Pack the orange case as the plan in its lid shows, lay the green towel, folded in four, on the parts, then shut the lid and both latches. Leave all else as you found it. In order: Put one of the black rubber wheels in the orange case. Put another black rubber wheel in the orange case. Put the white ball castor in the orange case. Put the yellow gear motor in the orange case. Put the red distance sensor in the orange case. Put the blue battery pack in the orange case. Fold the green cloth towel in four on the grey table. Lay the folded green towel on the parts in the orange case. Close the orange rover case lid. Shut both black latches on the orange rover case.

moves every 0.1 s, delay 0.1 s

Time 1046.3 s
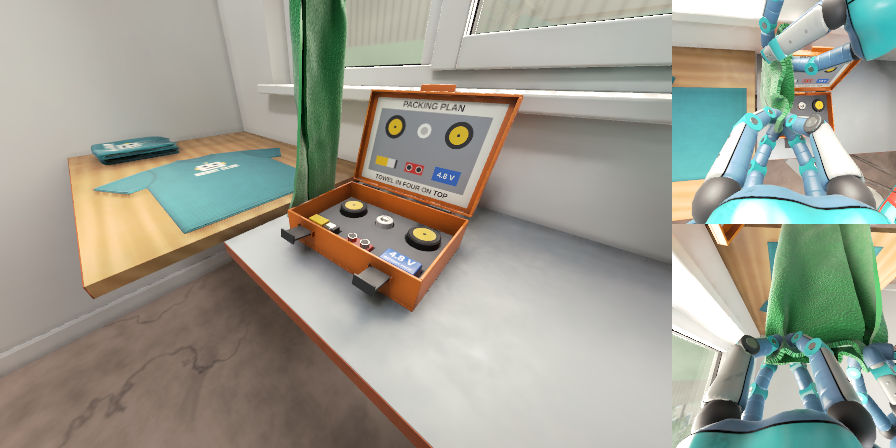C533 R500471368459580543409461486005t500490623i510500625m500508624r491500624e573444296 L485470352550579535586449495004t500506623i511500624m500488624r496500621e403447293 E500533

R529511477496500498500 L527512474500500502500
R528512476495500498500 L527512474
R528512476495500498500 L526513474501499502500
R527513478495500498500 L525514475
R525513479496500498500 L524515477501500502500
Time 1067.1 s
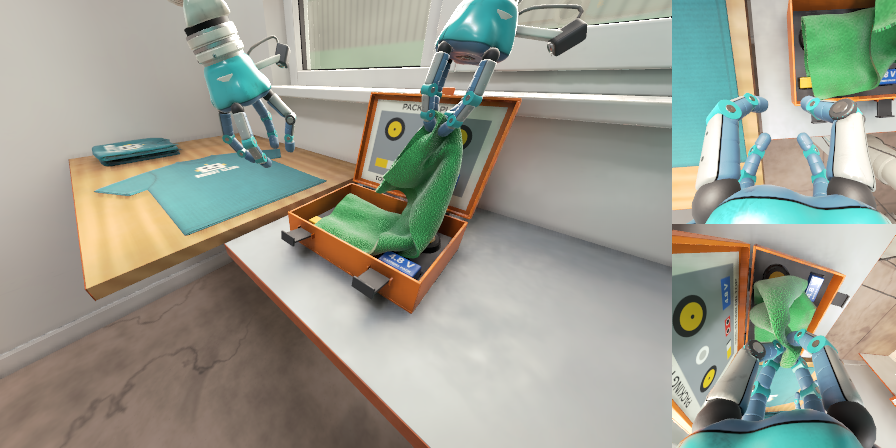C533 R534516335477597494407476471000t500496622i513500625m500510623r493500625e602463292 L471528345528594518596473489057t500536623i535500623m500465623r465500623e398463294 E500533

L518496491523542495500
L519497490526542495500
L519497490528541495500
L519497490530539496500
L519497490533537497500e494512497
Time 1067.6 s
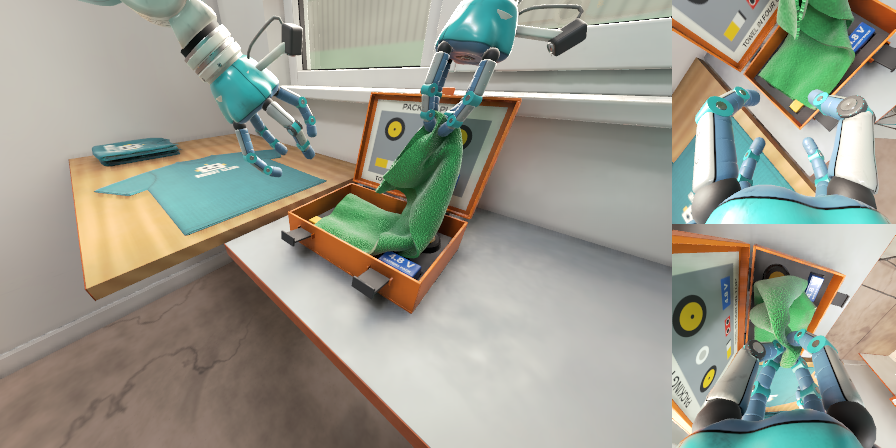C533 R534516335477597494407476471000t500496622i513500625m500510623r493500625e602463292 L482527341554580525556488418071t500542623i542500623m500458623r458500623e391471291 E500533

L519497491535535497500
L518497491537533497500
L518497491539530497500
L519498491540527498500
L519500492538523499500
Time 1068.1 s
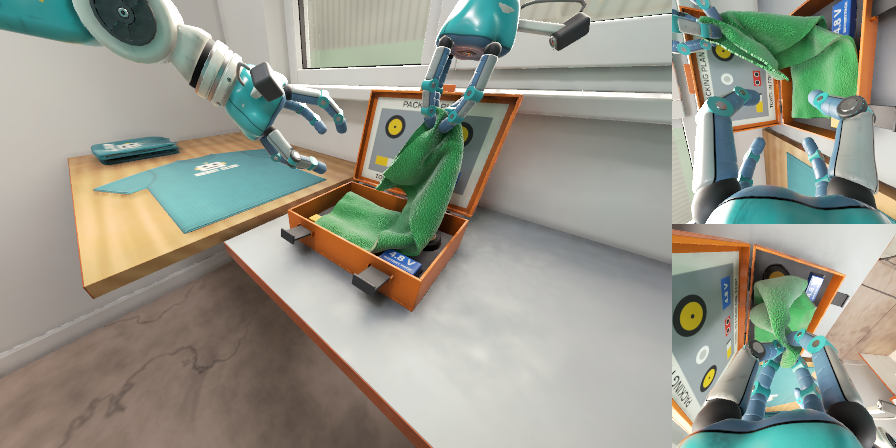C533 R534515335477597494407476471000t500496622i513500625m500510623r493500625e602462292 L492524337576558530498548412071t500542623i542500623m500458623r458500623e389477289 E500533

L519502494532518499500
L524504496520511499500
L528506498
L527507500
L520507500
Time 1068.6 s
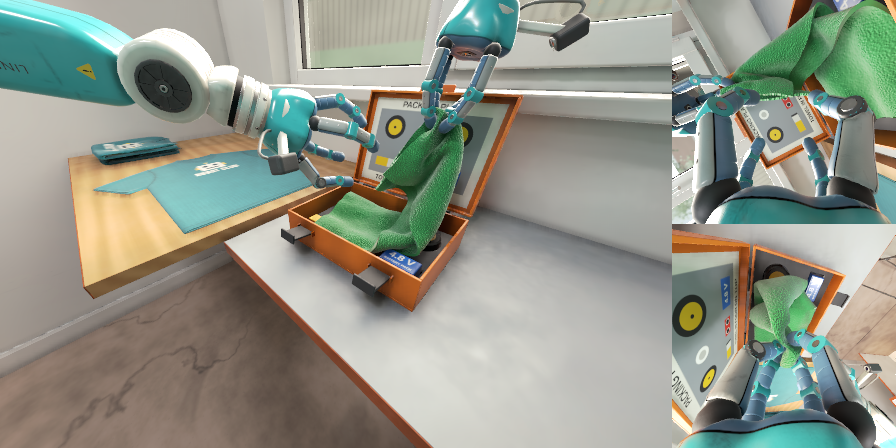C533 R534515335477597494407476471000t500496622i513500625m500510623r493500625e602462292 L505526334585542531479582447071t500542623i542500623m500458623r458500623e394487291 E500533

L511503500
hold
L500498499
hold
hold
hold
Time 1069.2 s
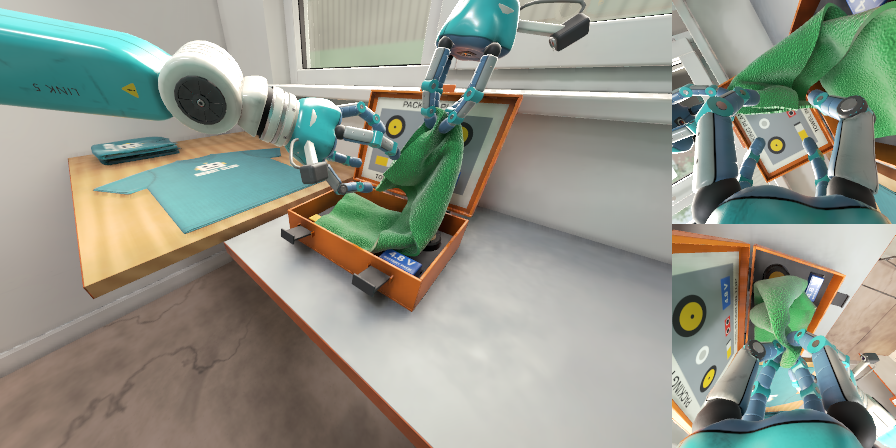C533 R534515335477597494407476471000t500496622i513500625m500510623r493500625e602462292 L511528335585543531479582446071t500542623i542500623m500458623r458500623e399491292 E500533

L506502502
L513505504
L519507506
L520508507
L518508506
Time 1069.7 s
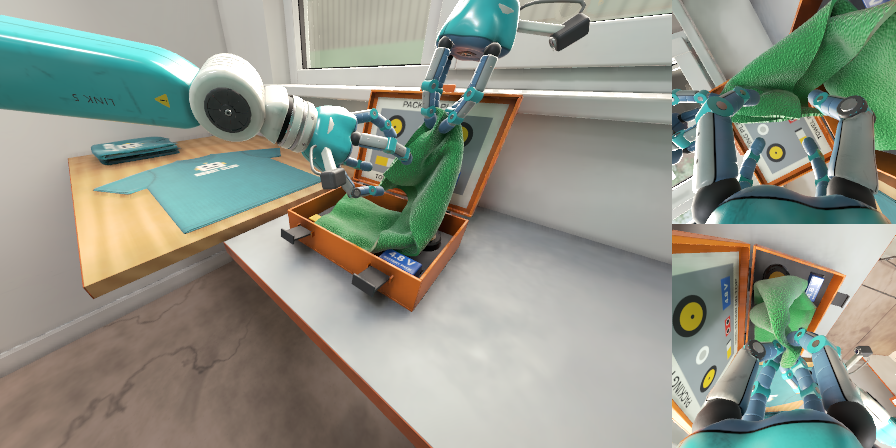C533 R534515335477597494407476471000t500496622i513500625m500510623r494500625e602462292 L517531337585543531479581446071t500542623i542500623m500458623r458500623e404493294 E500533

L514505505
L508501502
L502500500
hold
Lt500496500i496500500m500504500r504500500
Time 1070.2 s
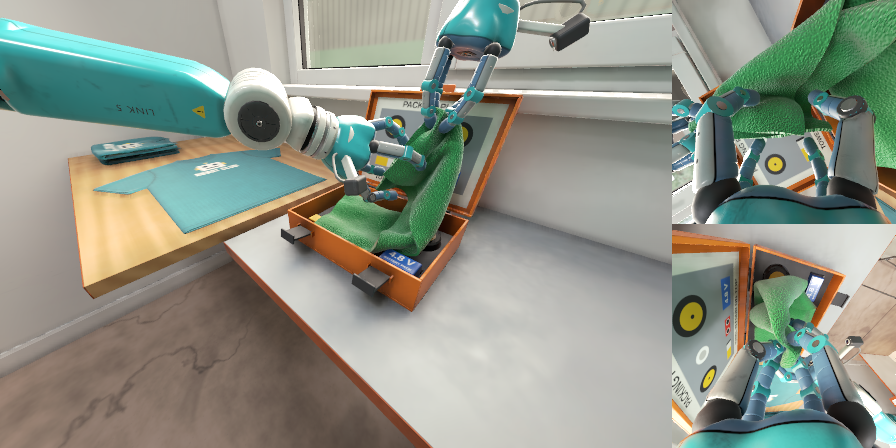C533 R534515335477597494407476471000t500496622i513500625m500510623r494500625e602462292 L522534339585543531479582446071t500542623i542500623m500458623r458500623e411494296 E500533

Lt500495500i495500500m500505500r505500500
L500498499t500495500i495500500m500505500r505500500
Lt500495500i495500500m500505500r505500500
Lt500495500i495500500m500505500r505500500
Lt500495500i495500500m500505500r505500500
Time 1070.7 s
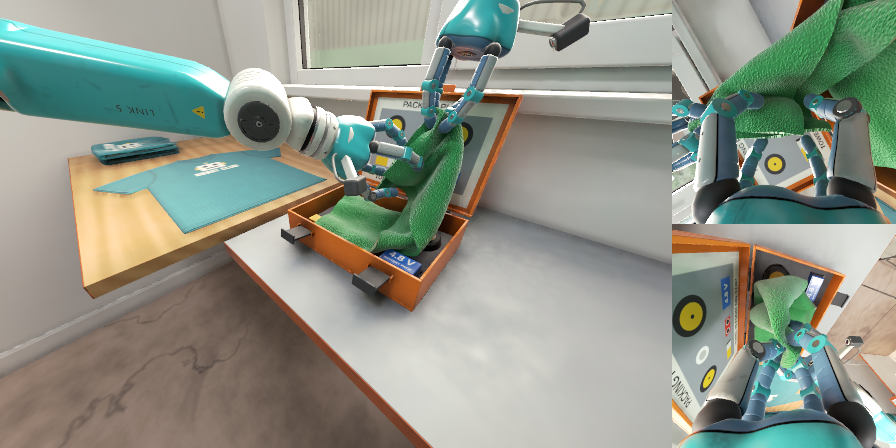C533 R534515335477597494407476471000t500496622i513500625m500510623r494500625e602462292 L522533339585543531479581446059t500536623i537500623m500463623r463500623e411494295 E500533

Lt500495500i495500500m500505500r505500500
Lt500495500i495500500m500505500r505500500
Lt500495500i495500500m500505500r505500500
Lt500495500i495500500m500505500r505500500
Lt500495500i495500500m500505500r505500500
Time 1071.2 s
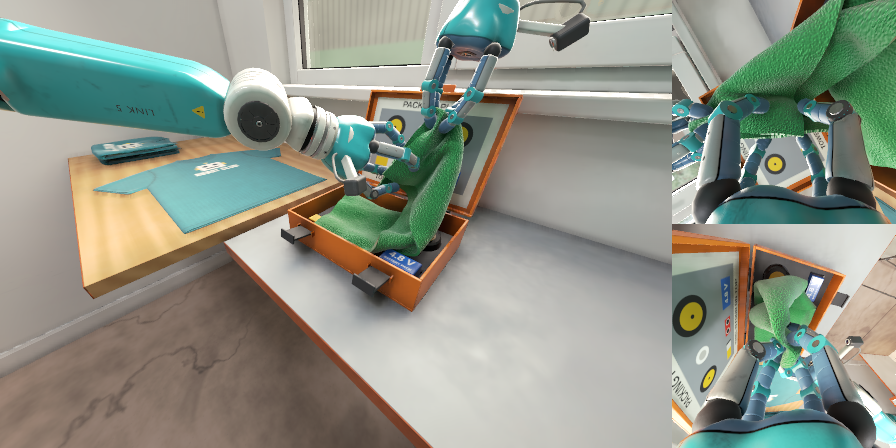C533 R534515335477597494407476471000t500496622i513500625m500510623r494500625e602462292 L522533339585543531479581446044t500528623i529500623m500471623r471500623e411494295 E500533

Lt500495500i495500500m500505500r505500500
Lt500495500i495500500m500505500r505500500
Lt500495500i495500500m500505500r505500500
Lt500495500i495500500m500505500r505500500
Lt500495500i495500500m500505500r506500500
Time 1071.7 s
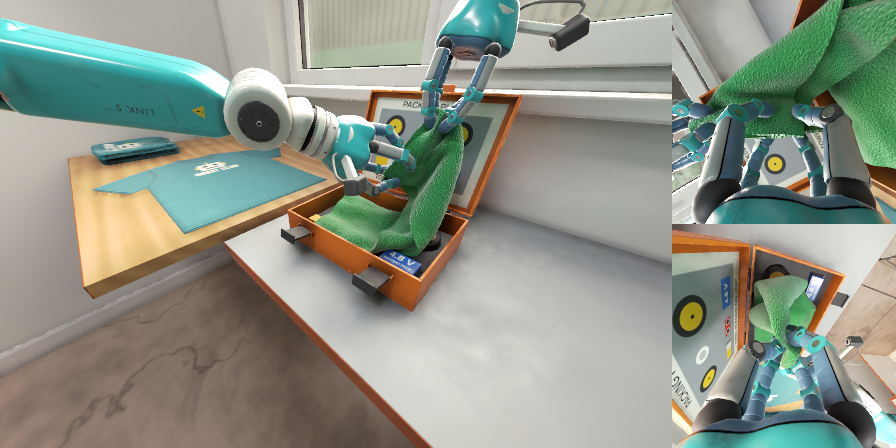C533 R534515335477597494407476471000t500496622i513500625m500510623r494500625e602462292 L522533339585543531479582446030t500520623i522500623m500478623r478500623e411494295 E500533

Lt500495500i495500500m500505500r506500500
Lt500495500i495500500m500505500r506500500
Lt500495500i495500500m500505500r506500500
Lt500495500i495500500m500505500r506500500
Lt500494500i495500500m500506500r506500500
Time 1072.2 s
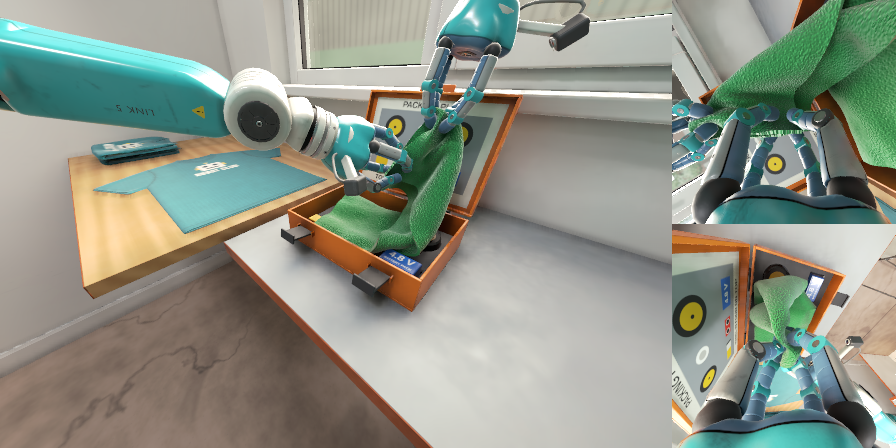C533 R534515335477597494407476471000t500496622i513500625m500510623r494500625e602462292 L522533339585543531479581446016t500513624i516500623m500484623r485500624e411494295 E500533

Lt500494499i494500499m500506499r507500499
Lt500493499i494500499m500507499r508500499
Lt500497498i493500499m500507499r509500498
Lt500497498m500508499r504500498
Li492500499m500503498
Li491500498
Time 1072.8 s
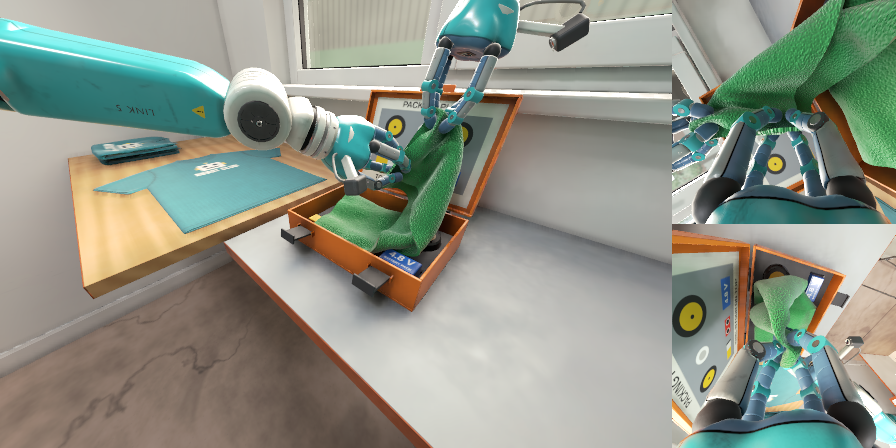C533 R534515335477597494407476471000t500496622i513500625m500510623r494500625e602462292 L522533339585543531479582446012t500512625i512500625m500487625r488500626e411494295 E500533

Lt500492496i489500494m500513494r512500494
Lt500482489i475500482m500528483r527500483
Lt500474481i465500469m500539470r537500470
Lt500472478i462500464m500541464r539500464
Li463500465m500540465r538500465
Lt500473479r538500466
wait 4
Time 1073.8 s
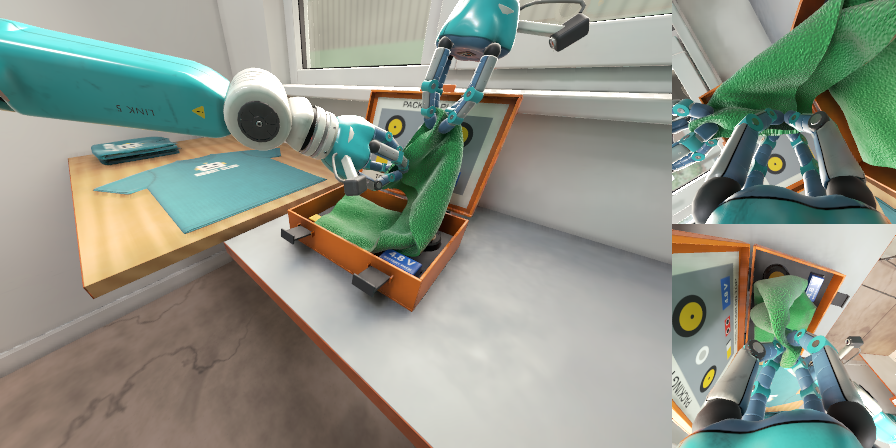C533 R534515335477597494407476471000t500496622i513500625m500510623r494500625e602462292 L522533339585543531479582446008t500510623i509500624m500489624r491500624e411494295 E500533

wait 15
L497495492498498501500
L494491485496496502500
L492488481494494502500
L493486481492492503500
L495485480491491504500
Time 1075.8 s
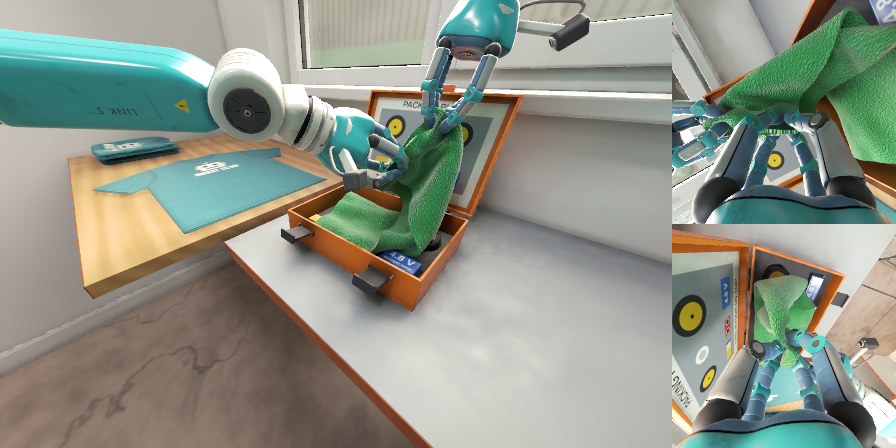C533 R534515335477597494407476471000t500496622i513500625m500510623r494500625e602462292 L519531334582546533480578440008t500510623i509500624m500489624r491500624e408499293 E500533

L497484480491490504500
L499483481490490504500
L501483482489489504500
L503484483489488504500i464500466
L504485485489488505500
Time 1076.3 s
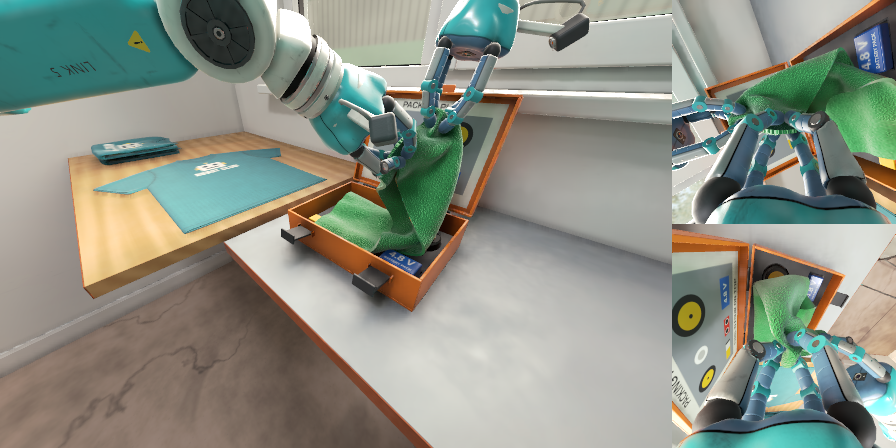C533 R533515335477597493407476471000t500496622i513500625m500510623r493500625e602462292 L518523324571559538488564424008t500510623i508500624m500488624r491500623e409499293 E500533

L504489488488489505500
L504492490488490504500
L503494492489490504500
L504494493490490504500
L505494492491491504500
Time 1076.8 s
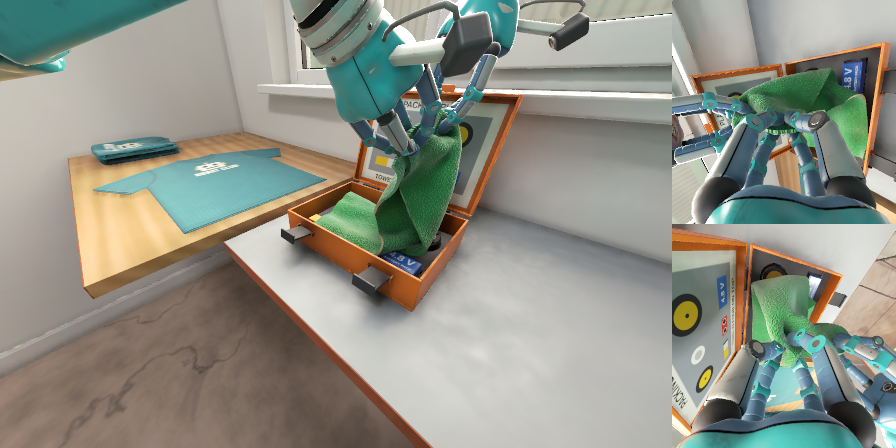C533 R533515334477597493408476470000t500496622i513500625m500510624r493500625e602462292 L519519320558572539502546411008t500510623i508500623m500488624r491500623e418495297 E500533

L504494493492492503500
L503494493493494502500
L503495493494496502500
Rm500462466 L502496494497498501500
hold
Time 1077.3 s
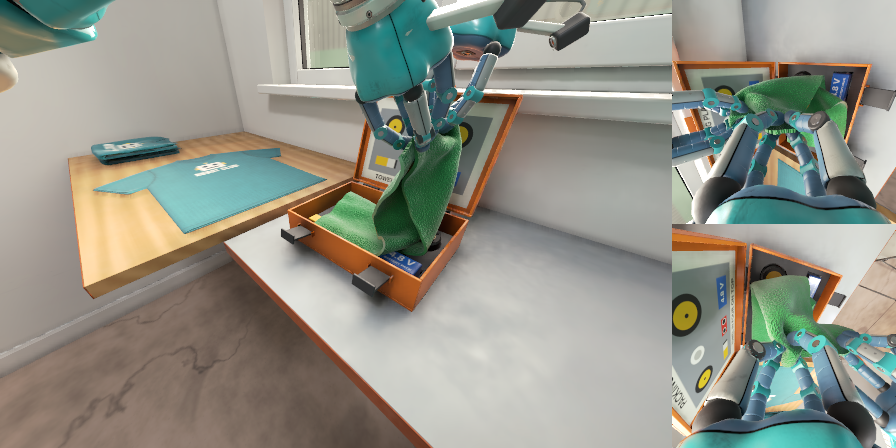C533 R533515334477597492408475470000t500496622i513500625m500510624r493500625e602462292 L521517319548580536513533407009t500510623i508500623m500488625r492500623e426491298 E500533

hold
L501498495
hold
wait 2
R505491497501502500500 L504490493500501501500
R508483491501503500500 L508482491
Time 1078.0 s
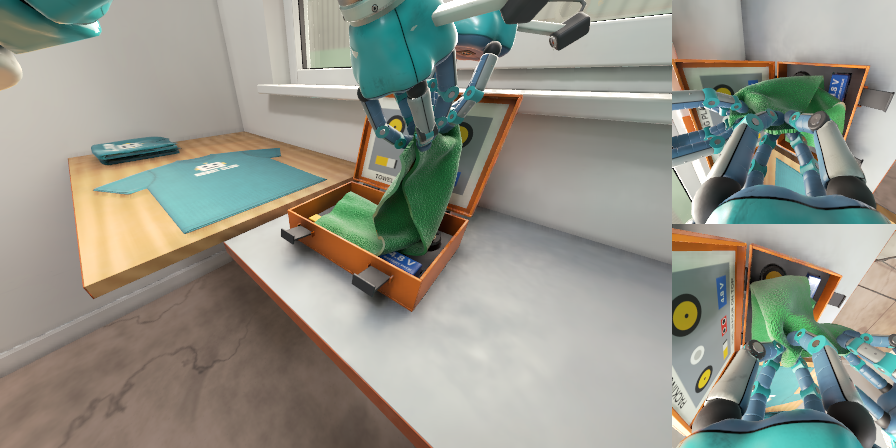C533 R533515334477597492408475470000t500496622i513500625m500510624r493500625e602462292 L521517318547581536514533407009t500510623i508500623m500488625r492500623e426491298 E500533

R511480489501504499500e512485491 L511478488500501501500
R512481490500505499500 L511478488500500502500
R513483490500505500500 L512480488500500502500
R514486490500504500500 L513483487501500502500
R513489490501504500500 L512486487
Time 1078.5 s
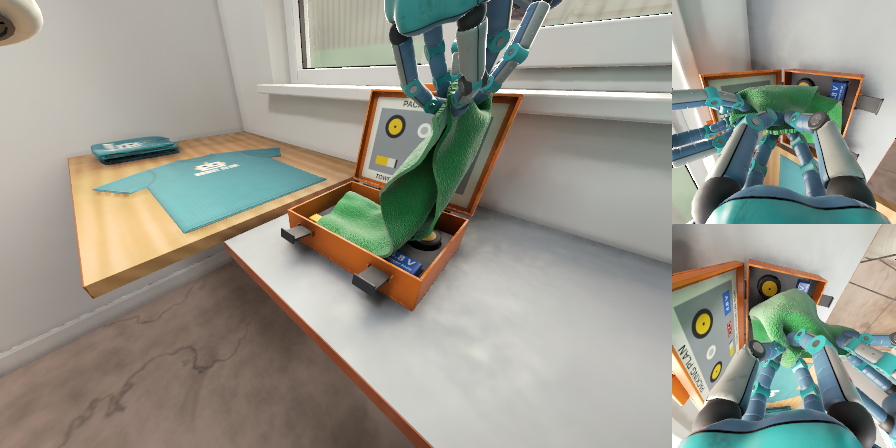C533 R539505328476597494406475476000t500496622i513500625m500510623r493500625e608456288 L527506314544582536513533407008t500510623i508500623m500488625r492500623e434484300 E500533

R511490491 L510488488500501501500
R507494495500502499500 L507492492500501501500
R504497499500502499500 L503496495
hold
hold
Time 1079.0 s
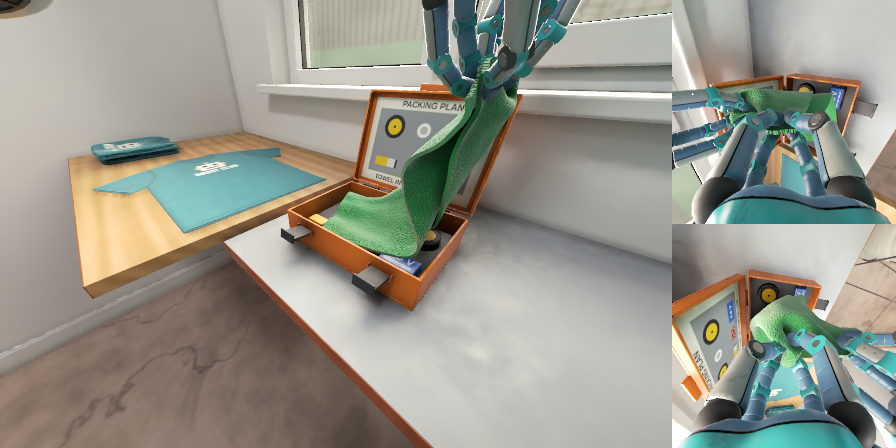C533 R542502325476597495405476479000t500496622i513500625m500510623r493500625e613454284 L530503311542583536513534407008t500510623i508500623m500488625r492500623e439480300 E500533

hold
hold
hold
hold
hold
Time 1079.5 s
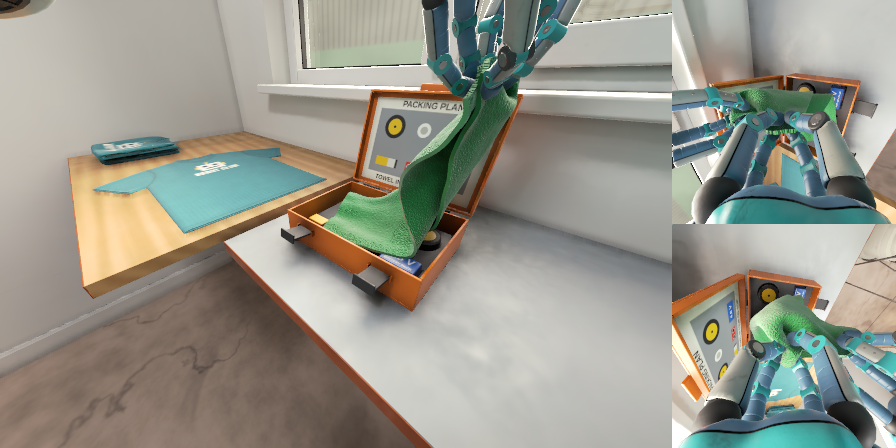C533 R542502325476597495405476479000t500496622i513500625m500510623r493500625e613454284 L530503311542583536513534407008t500510623i508500623m500488625r492500623e439480300 E500533

hold
hold
hold
hold
hold
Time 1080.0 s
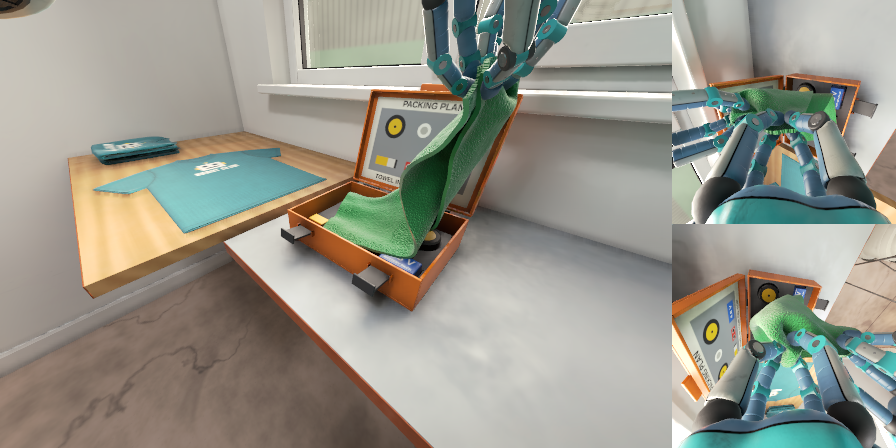C533 R542502325476597495405476479000t500496622i513500625m500510623r493500625e613454284 L530503311542583536513534407008t500510623i508500623m500488625r492500623e439480300 E500533

R500498501 L500496498
R497492504502501501500 L497490501
R493484508503502501500 L492482505
R488475513503503501500 L487473510500501499500e489489502
R484469516504503502500 L484467513e488488502
R483466517505503503500 L482465514
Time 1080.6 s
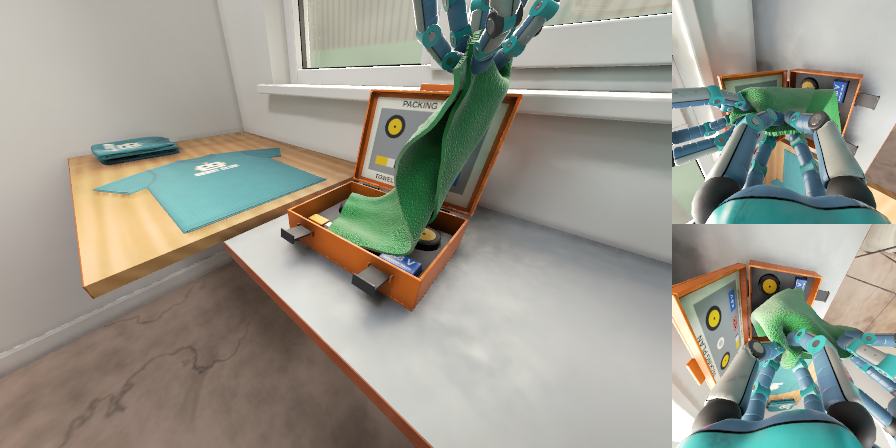C533 R539496328475597497405475479000t500496622i513500625m500510623r493500625e610452285 L527497314542583536513534407008t500510623i508500623m500488625r492500623e437477300 E500533

R483466518505503503500 L482464515
R481468519506503503500 L481466516501501499500
R479470520506504503500 L479468518
R478472521506504503500e477486506 L477470519500501499500
R478474522507504503500 L476471520
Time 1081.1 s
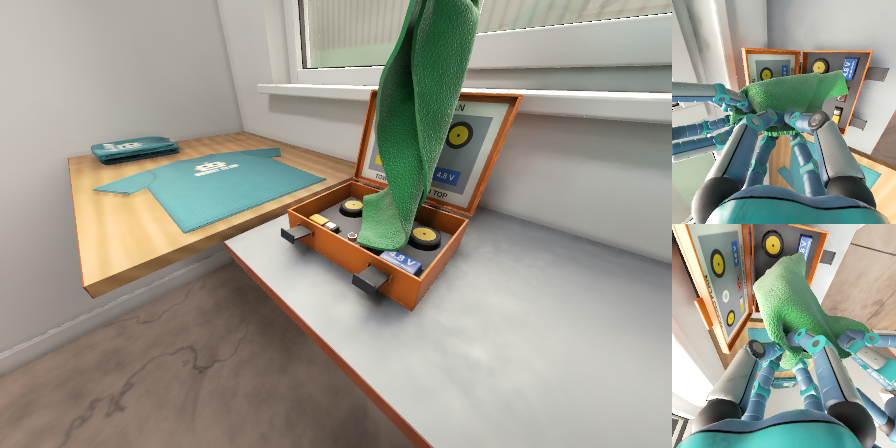C533 R528479338469595507406471481000t500496622i513500625m500510623r493500625e599446289 L516480324543583536513534407008t500510623i508500623m500488625r492500623e429468301 E500533

R477475523507504504500 L476472521500501499500
R476476524507505504500 L475474521
R477479524507505504500 L475476522
R477481524507504504500 L475478522501501499500
R477484523507504504500 L476481521e489496498
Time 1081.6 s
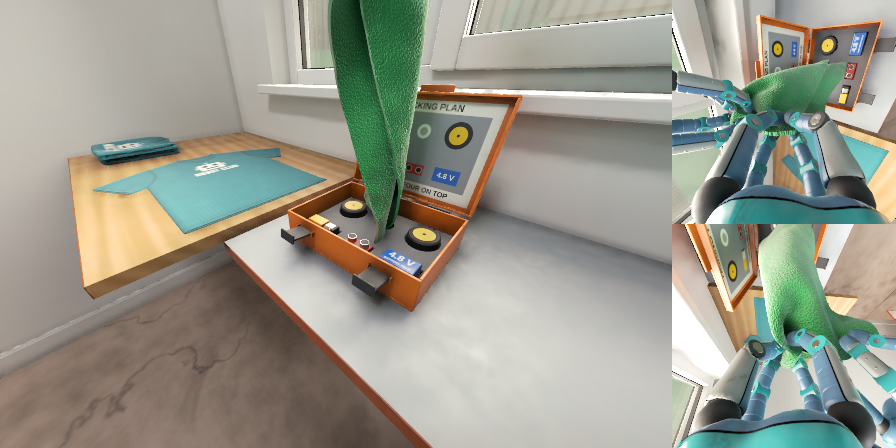C533 R515467350463591519407466483000t500496622i513500625m500510623r494500625e585441293 L503468336544583535513533407008t500510623i508500623m500488625r492500623e421462300 E500533

R478488522507505504500 L477485520500501499500
R479491522507504504500 L477488520
R479492522507504503500 L477489520501500498500
R479494521507504503500 L478490519
R481495520507504503500 L479492517
